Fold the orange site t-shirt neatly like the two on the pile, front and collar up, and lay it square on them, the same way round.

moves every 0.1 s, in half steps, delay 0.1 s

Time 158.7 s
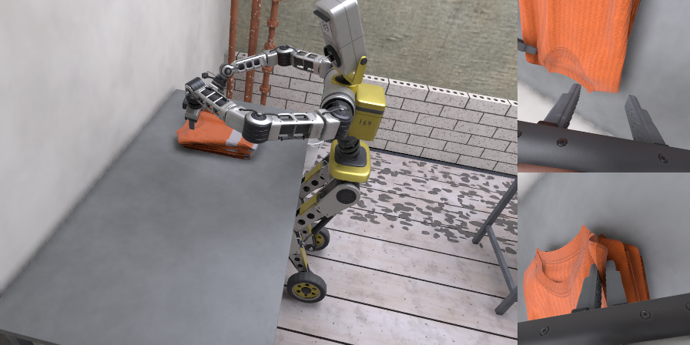C539 R457726637454579459517553583008e550666678 L457698567491589544482542411060e516653495

R499496497466500505500
R499496497466500505500
R499496497468500506500
R499496497467500508500
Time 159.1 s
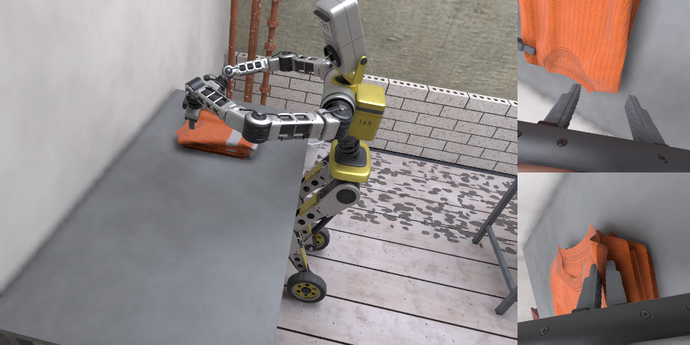C539 R457725637451565442514572568008e553675680 L457698567491589544482542411060e516653495

R499496497467500508500
R499496497468500506500
R499496497468500506500
R499496497466500505500
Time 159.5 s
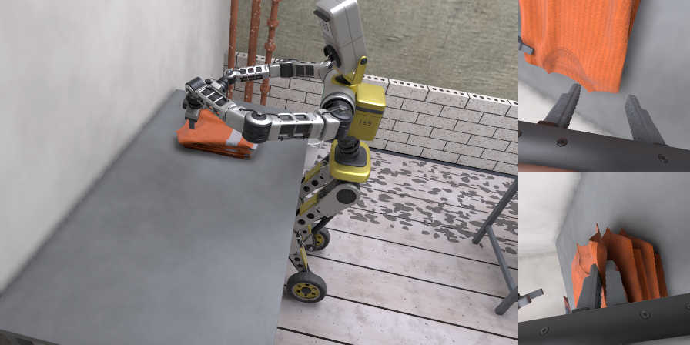C539 R456724636448547429510586549008e556683679 L457698567491589544482542411060e516653495

R499496497468500506500
R501498498481500505500
R500500500
hold
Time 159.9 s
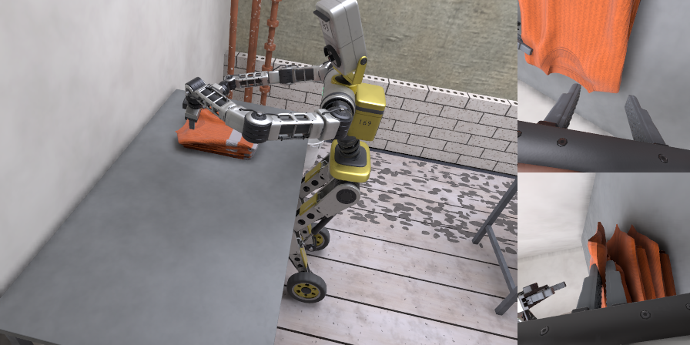C539 R456724636446529421506595531007e556690675 L457698567491589544482542411060e516653495

hold
hold
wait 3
R499502494504500500500
R496506488510500499500
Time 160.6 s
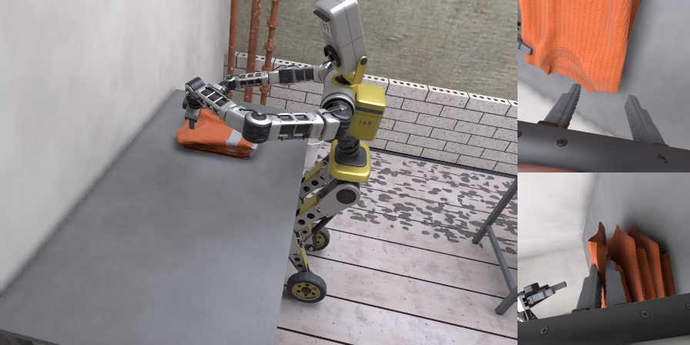C539 R456724636446529421506595531007e556690675 L457698567491589544482542411060e516653495

R495508485514500497500
R494506487514500497500
R497506493
hold
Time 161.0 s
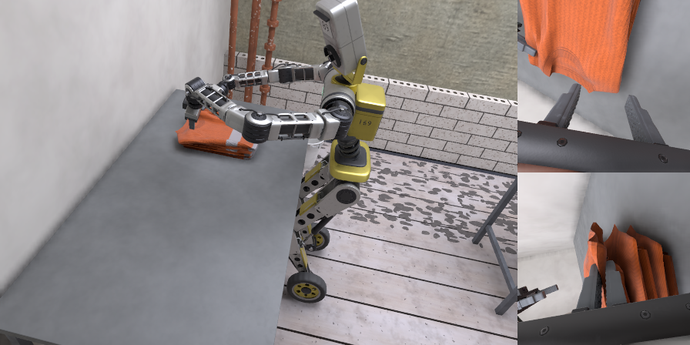C539 R455725633447537424508592539007e555688675 L457698567491589544482542411060e516653495

hold
hold
R500498500500500500510
R500498500500500500513
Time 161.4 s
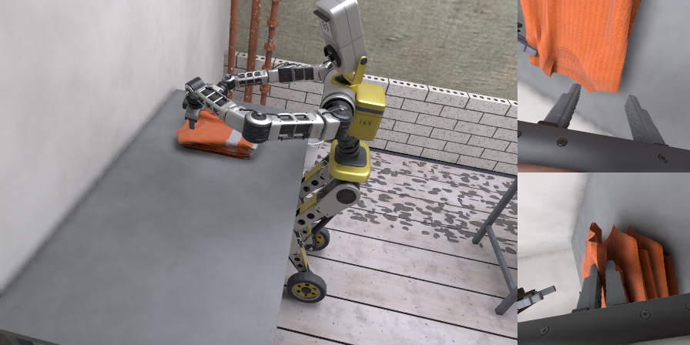C539 R455725633447538424508591540007e555688675 L457698567491589544482542411060e516653495

R498496499
R497496501500502500500
R489498503502504501500
R482502506502506504500
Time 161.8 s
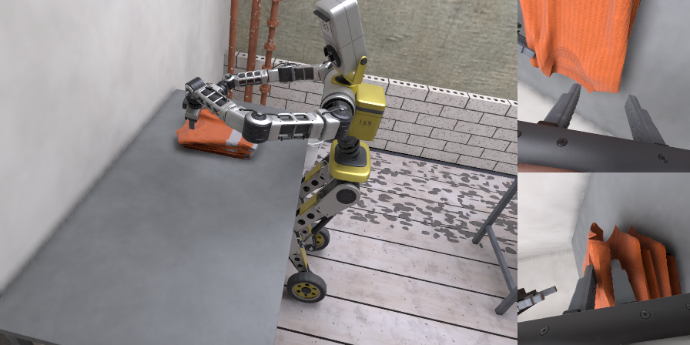C539 R455725633446538425508591540020e555687675 L457698567491589544482542411060e516653495

R478502505502508504500
R478502505501510503503
R477500507502510504500
R477502507502508504500
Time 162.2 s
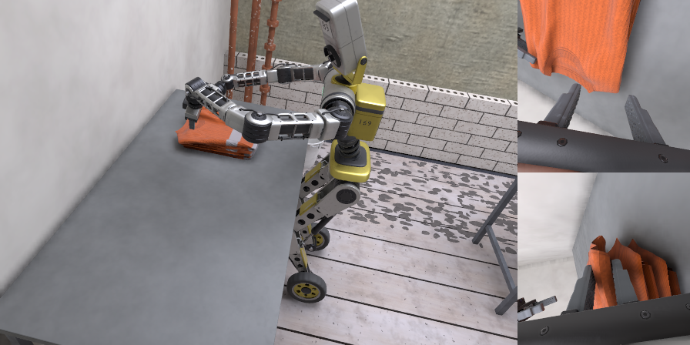C539 R450725634441537429508591541024e553687673 L457698567491589544482542411060e516653495

R476500509502510504500
R477500511504512505500
R477500514504512505500
R480500514504510505503
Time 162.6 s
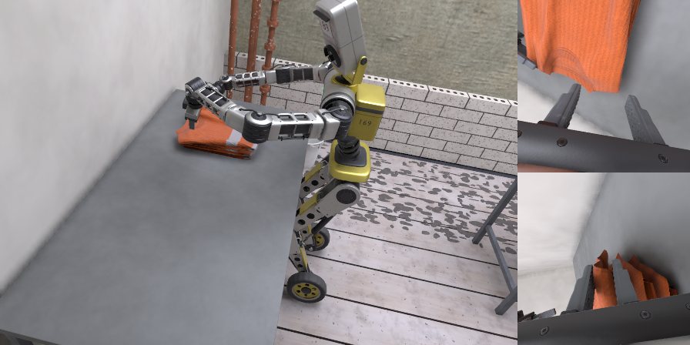C539 R445725636434537434508590542024e552687671 L457698567491589544482542411060e516653495

R480500514504510505500
R481500516504512505504
R489496533505510503500
R500492549503506502500
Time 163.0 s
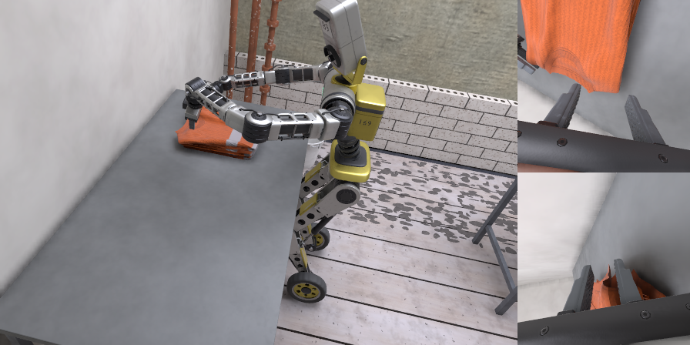C539 R442725639429537440509589544028e551688670 L457698567491589544482542411060e516653495

R506490560503504502500
R506492555502504501500
R502494534
R500498512
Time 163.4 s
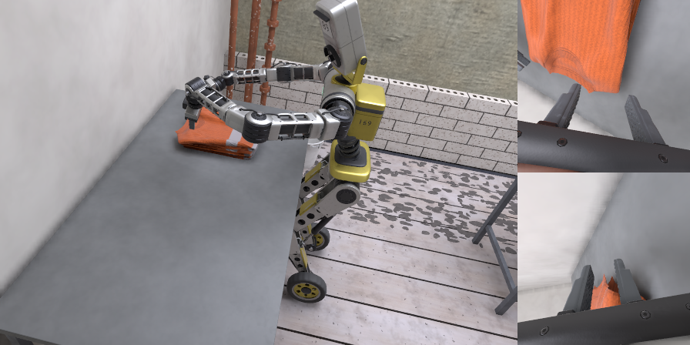C539 R442723652426537444510588546028e553686673 L457698567491589544482542411060e516653495

hold
hold
R511478509514496497512
R523458519527494491522
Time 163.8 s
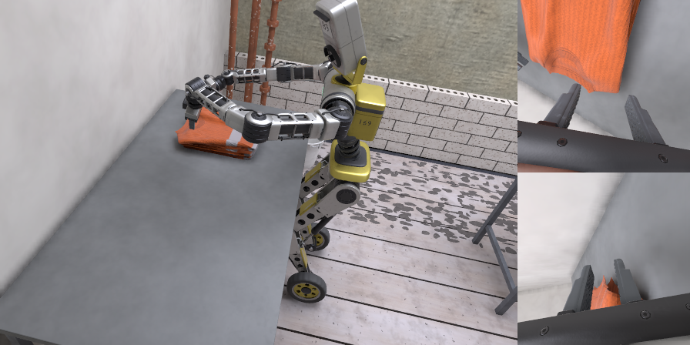C539 R442723652426538444510588547028e552686673 L457698567491589544482542411060e516653495

R531448526531492488500
R531452519531492488506
R531460500530492486500
R534468479528494482507
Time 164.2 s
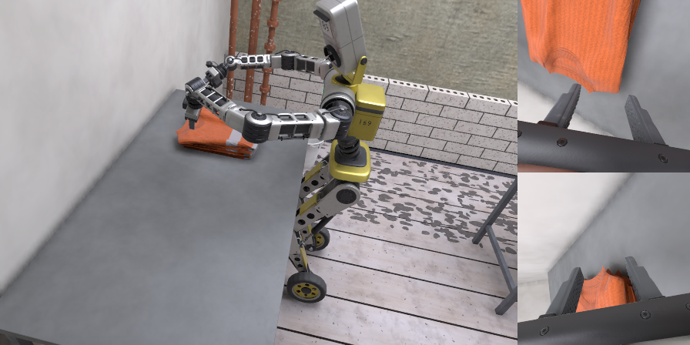C539 R448713656432553450513576564056e557674683 L457698567491589544482542411060e516653495

R536472468527494483500e500430512
R535470470527494483507
R535470470527492483500
R536472468528492482506
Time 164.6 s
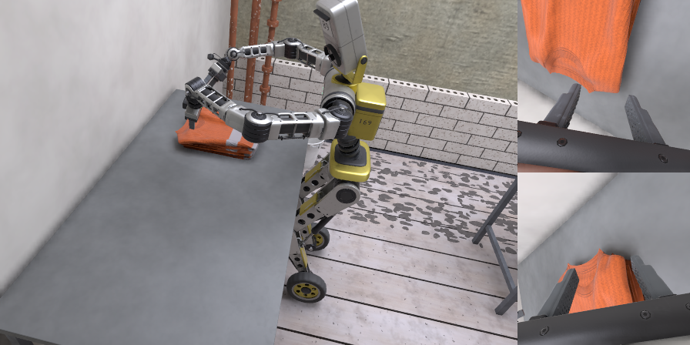C539 R456706650443572461518558580070e558659686 L457698567491589544482542411060e516653495

R536472468528494482500
R538470469527494483507
R537470471527494483500
R535468470527494483507
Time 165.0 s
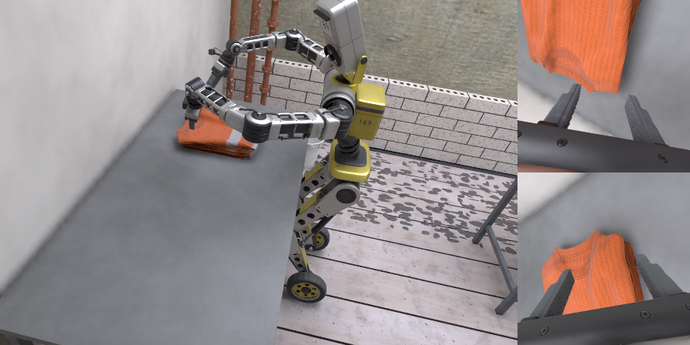C539 R463700644453584473520540589083e556648684 L457698567491589544482542411060e516653495

R535468470528494482500
R534470472525494482500
R523482481515496491500
R509494494505498496500
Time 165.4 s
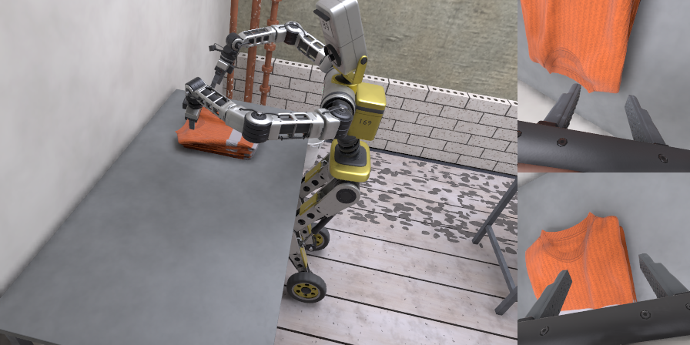C539 R471693637466593489520518596090e553639678 L457698567491589544482542411060e516653495

hold
hold
hold
hold
L489526507500498504500
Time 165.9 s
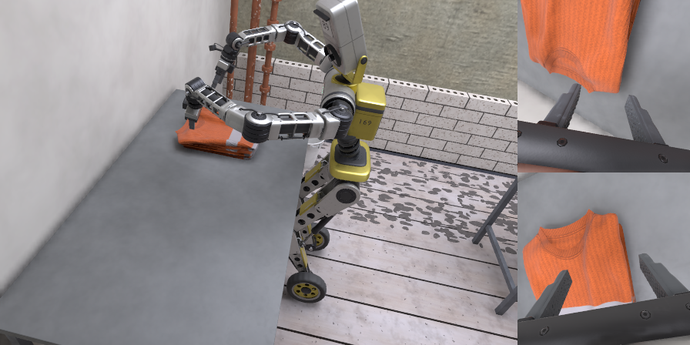C539 R471693637467594490520517597090e553638678 L457698567491589544482542411060e516653495

L480552514500496512503
L476566516499496513500
L476564516501494514500
L476564516501494514500
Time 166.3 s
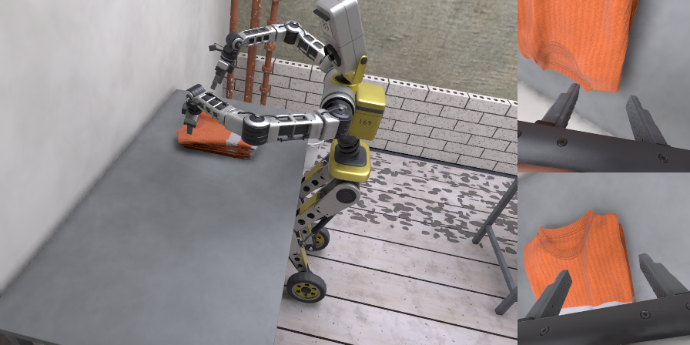C539 R471693637467594490519517597090e553638678 L454705569486589544482541411063e515657496

L476564516502494513503
L474562515502494513500
L477560514500494512500
L487544510499496509500
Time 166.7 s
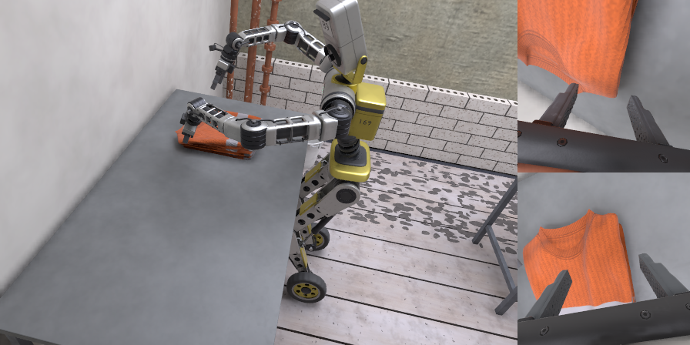C539 R471693637466594490519517597090e553638678 L448720573474586544482540410066e514664500

L496528507
L500520504e500504504
L501520503e500504504
Le498502503
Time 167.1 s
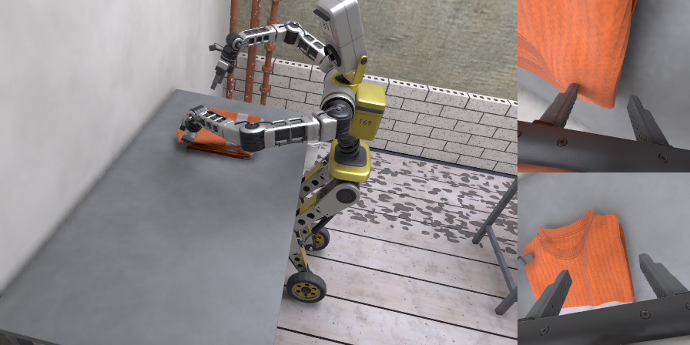C539 R471693637466594490519517597090e553638678 L447728575470585543482539410066e514667502

L500504500
hold
hold
L501498503500500500492
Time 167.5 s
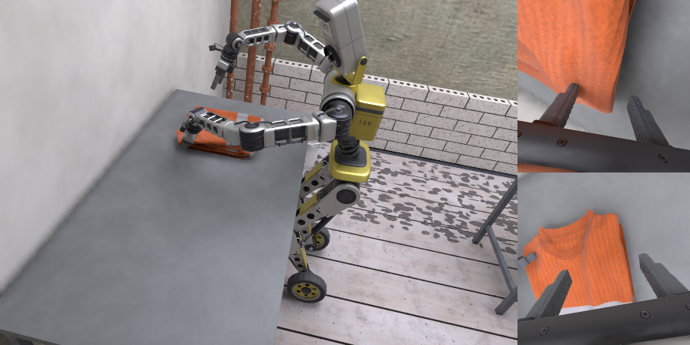C539 R471693637466594490519517597090e553638678 L447729575470585543482539410066e514668502

L500496507500500500483
L501496510
L502496508500500500492
L502496508
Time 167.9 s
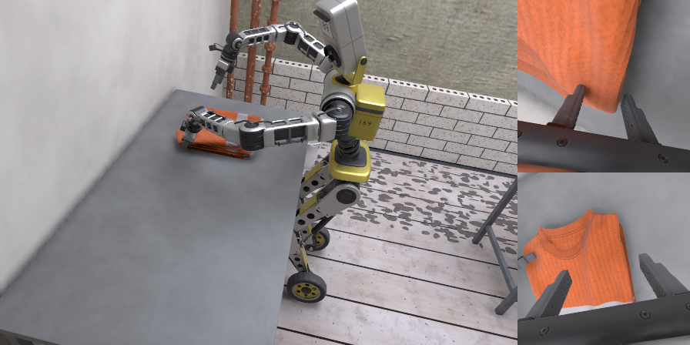C539 R471693637466594490519517597090e553638678 L447729576470585543482539410049e514667503

L502496508500500500490
L501498510500500500490
L504498509500500500490
L502496508500500500490
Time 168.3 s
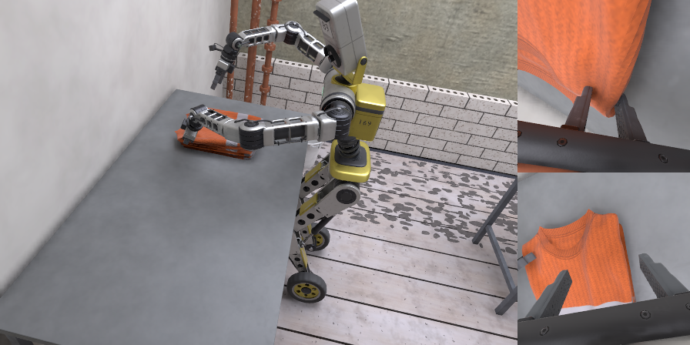C539 R471693637466594490519517597090e553638678 L447728578470585543482539410031e513667504

L502496508500500500491
L501496510
L502496508500500500494
L500498507500500500494
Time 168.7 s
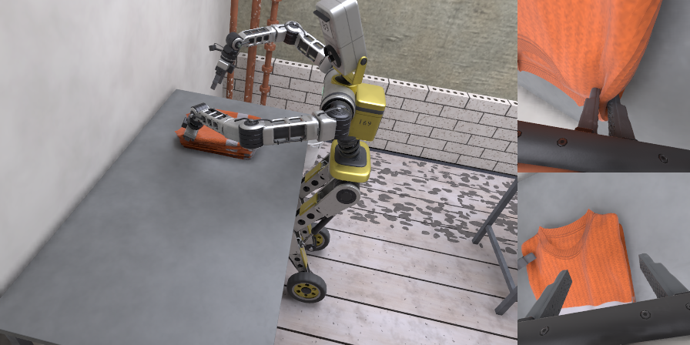C539 R471693637466594490519517597090e553638678 L448727580470585543482539410013e513667505

L501498506
hold
hold
hold
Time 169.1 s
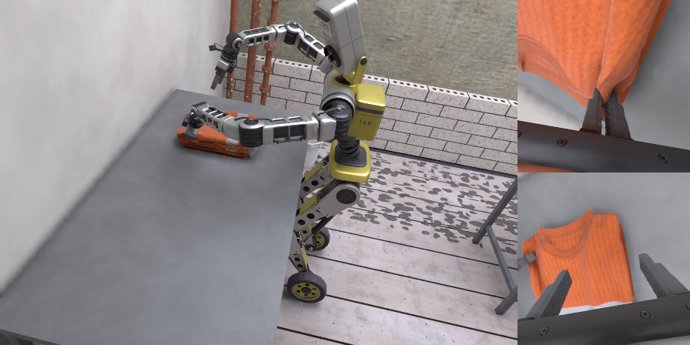C539 R471693637466594490519517597090e553638678 L448726581470585543482539410007e513666506

hold
L501498503511500497500
L500496507522500495500
L500494507529500494500
L500492507529500494500
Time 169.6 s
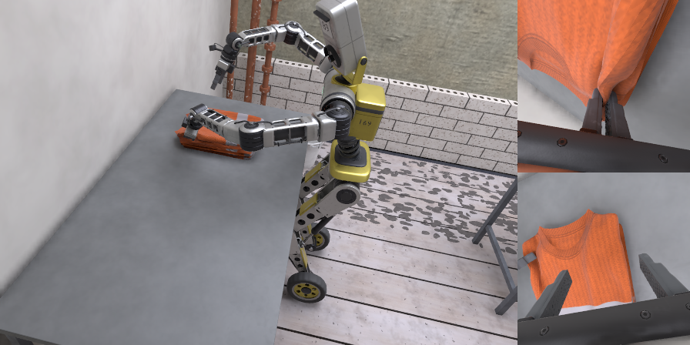C539 R471693637466594490519517597090e553638678 L448726582472581552483549414007e514668504

L502494508529500494500
L502496508529500494500
L500498507529500494500
L499498509529500494500
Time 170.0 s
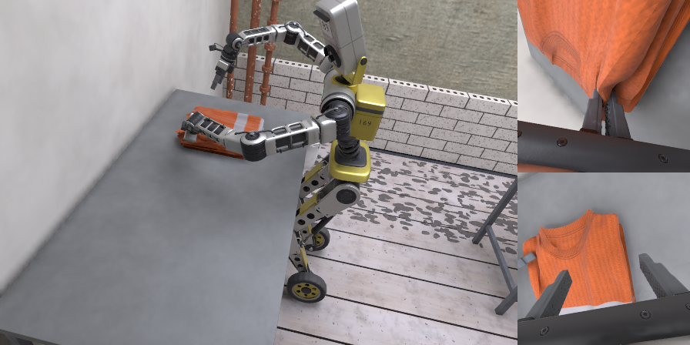C539 R471693637466594490519517597090e553638678 L448724584475569568485567427007e516675500

L502498508528500496500
L502500508528500496500
L500502507528500493500
L501504510528500493500
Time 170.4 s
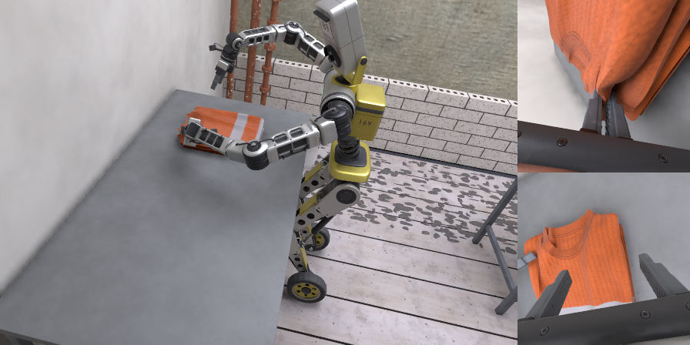C539 R471693637466594490519517597090e553638678 L448724585478555581488581442006e519683499

L501504510529500494500e512534512
L500504507526500495500
L500502504518500497500
L501500503
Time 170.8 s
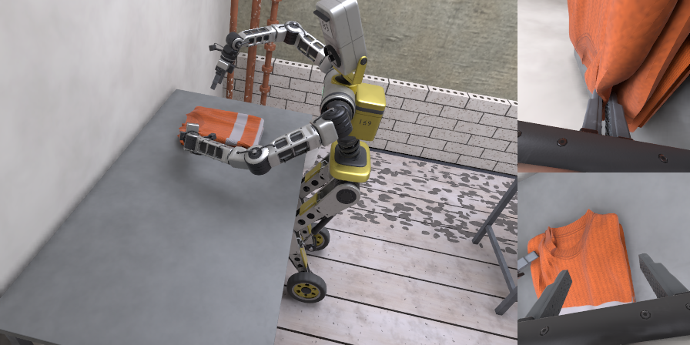C539 R471693637466594490519517597090e553638678 L448725587480540589492590457006e521690502

hold
hold
hold
L500498500500500500504
L500496500500500500515
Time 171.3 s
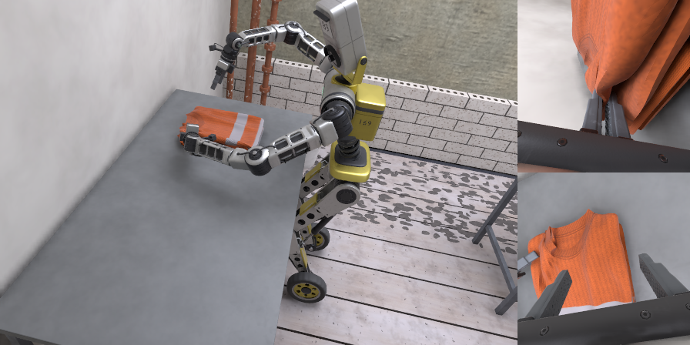C539 R471693637466594490519517597090e553638678 L449725587480537591492591460006e522692502

hold
L498500499
L490500501499496502500
L481502500498492503500
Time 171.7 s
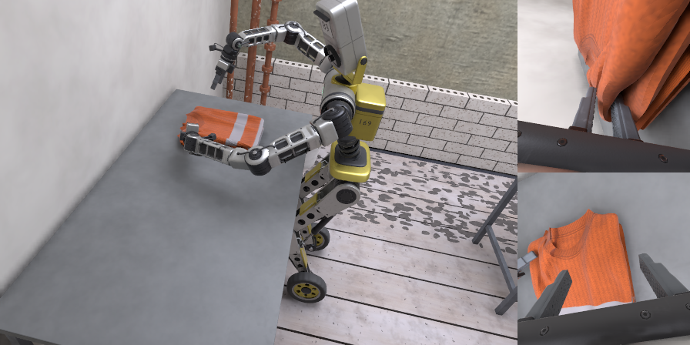C539 R471693637466594490519517597090e553638678 L448724587480537591492592461021e521691502

L477502503498492503500
L476502501500492504503
L476502504500492504500
L477504503498490503500
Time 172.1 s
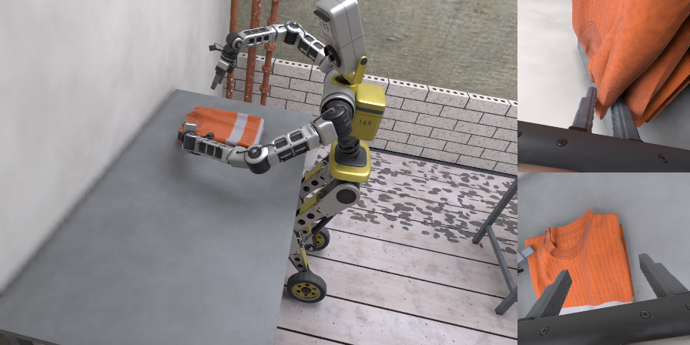C539 R471693637466594490519517597090e553638678 L444724587474537589492591459024e521691504

L475502499497490505500
L474502496499490506500
L473502495499488506500
L475502494499488506503
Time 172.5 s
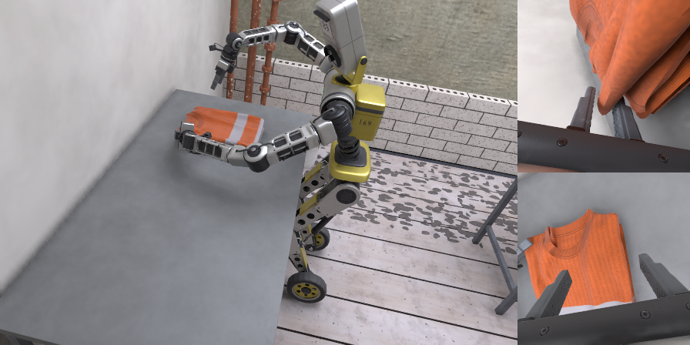C539 R471693637466594490519517597090e553638678 L439725587467537587491590458024e520691506

L475500494498488508500
L476500490499488506500
L478498475498492503500
L481494455498494503503
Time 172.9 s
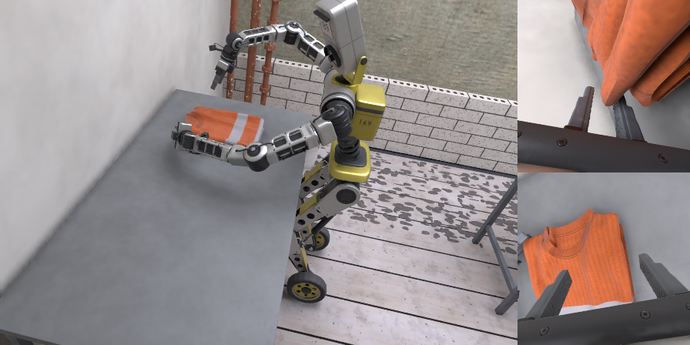C539 R471693637466594490519517597090e553638678 L434725586458537583491589456027e520691507

L481490444498496503500
L483490447498496503500
L489494468
L497498489
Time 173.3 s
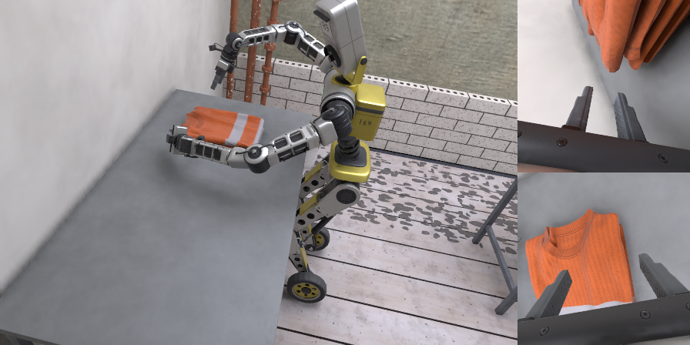C539 R471693637466594490519517597090e553638678 L430723575454537581491588454030e521691503

hold
hold
hold
L507476488488504500510e491466473
L513452475476510497520
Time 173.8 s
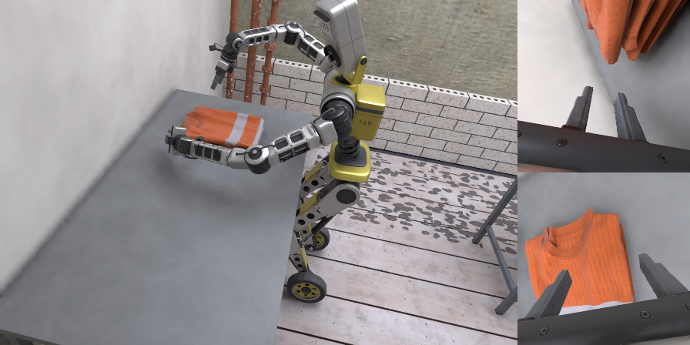C539 R471693637466594490519517597090e553638678 L429723574453537580490588454030e521690503

L516442466472512497500
L521448470470512496507
L529460483471512494500
L540470496473512490506
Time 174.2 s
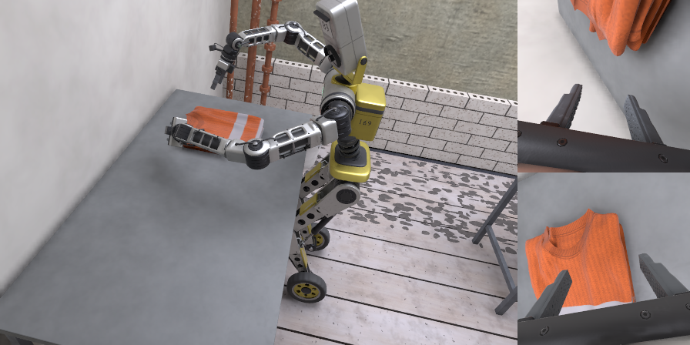C539 R471693637466594490519517597090e553638678 L433712568460553575488578439057e519677494

L545478504474512489500
L545478504474510489507
L545480504474510489500
L545478504474512489507
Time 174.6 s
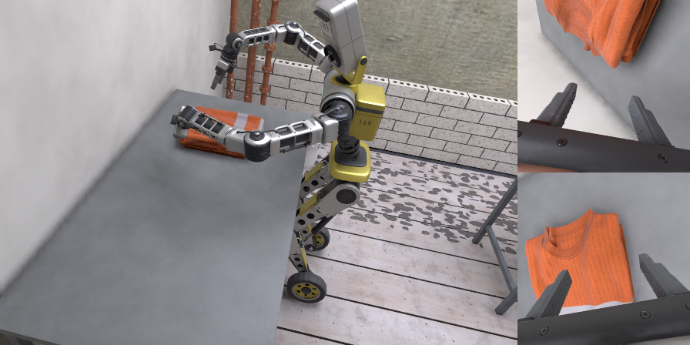C539 R471693637467594490519517597090e553638678 L442707568470569566487566426070e518667491

L545478504474512489500
L545478504474512489506e494458510
Re500500500 L545478504474512489500e493458515
L545476504475512487507e497462517
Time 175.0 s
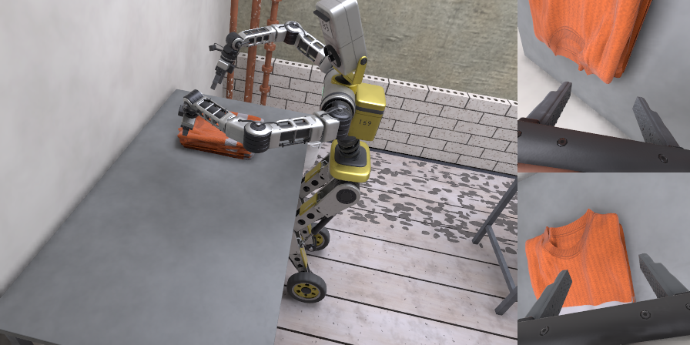C539 R471693637467594490519517597090e553638678 L450703568480581555486553416083e517659493

Re501496498 L543476503475510487500
L541476502476510490500
L526484500484506495500
hold
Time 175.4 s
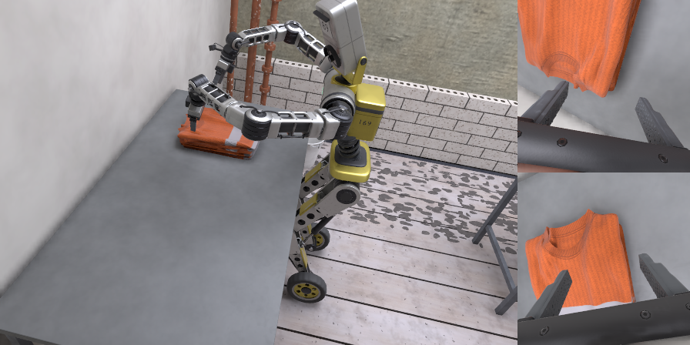C539 R471693637466594490519517597090e553637677 L460697569492592538482536408090e516651497

L500502500
hold
L497504505500500500481
L483520520493500507500
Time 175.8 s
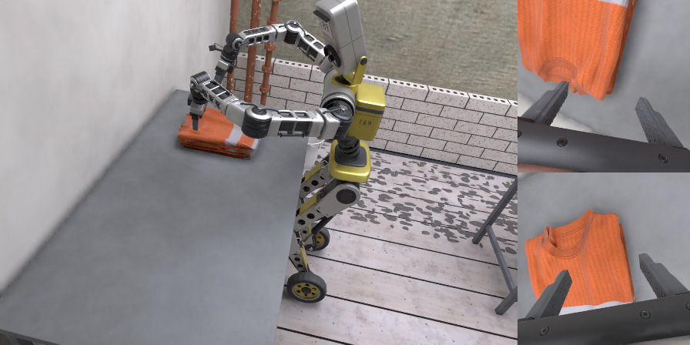C539 R471693637467594490519517597090e553637677 L462697569492593536482534408090e515650497

L469538539486498515470
L461548551484496518500
L460548550485496521481
L461548549485498521500
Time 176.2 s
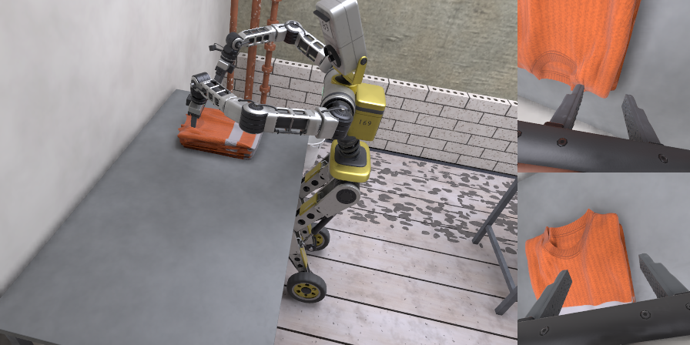C539 R471693637466594490519517597090e553637677 L457702575486595529480527406052e513651507

L461548549485498521481
L460548550483496520500
L462546547483496520500
L474540531489498514500
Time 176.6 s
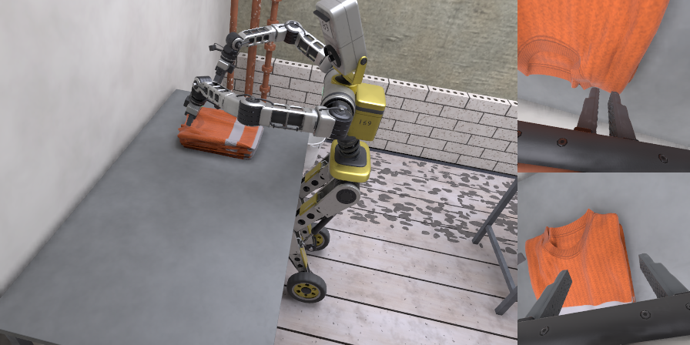C539 R471693637466594490519517597090e553637677 L449712585472594518479513403014e511655523

L488532512493500507500
L494530501
L498530503496500502500
L498532503494500501500
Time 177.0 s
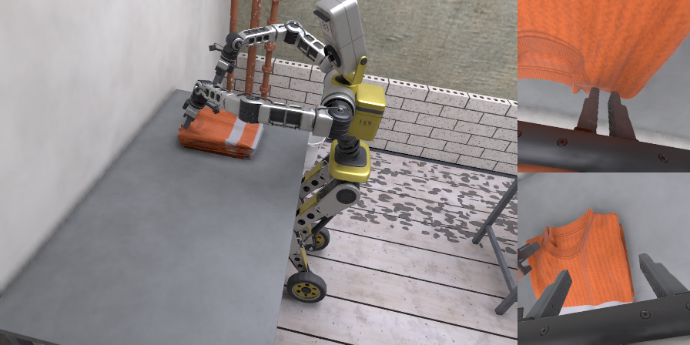C539 R471693637466594490519517597090e553637677 L444721591464593510480503402014e512659532

L496528502
L499518502497500501500
hold
hold
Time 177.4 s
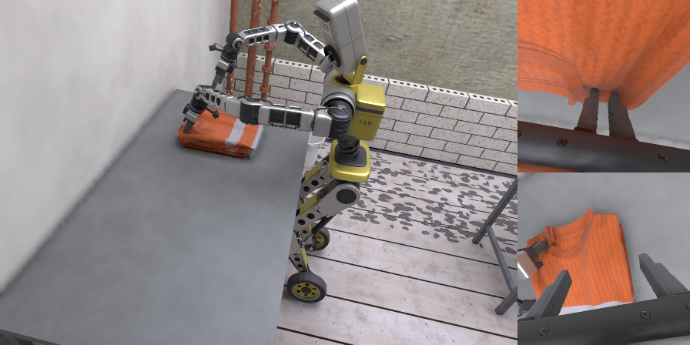C539 R471693637466594490519517597090e553637677 L444727591463593508480500402014e512663535

hold
L499500494
L497500489
L497500486
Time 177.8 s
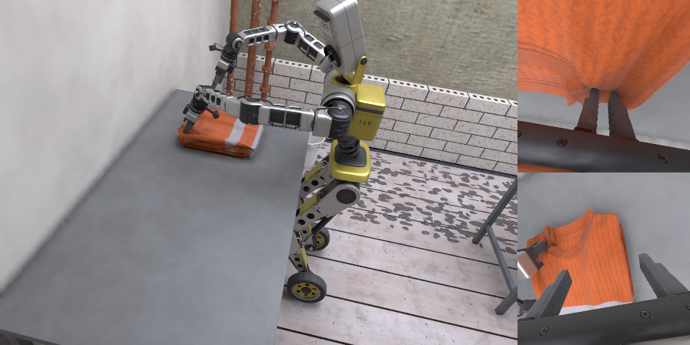C539 R471693637466594490519517597090e553637677 L444727591463593507480500402014e512663535

L498502487
L497502489
L497502489
hold
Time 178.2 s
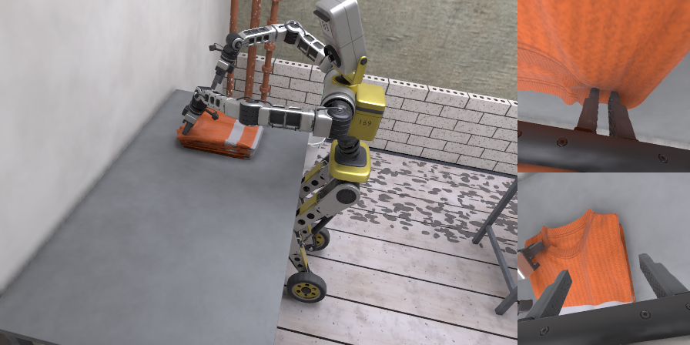C539 R471693637466594490519517597090e553637677 L443727588463593507480500402014e512663532

L499500497
hold
hold
L502486497503500499500
L503472495504500498500e498474485
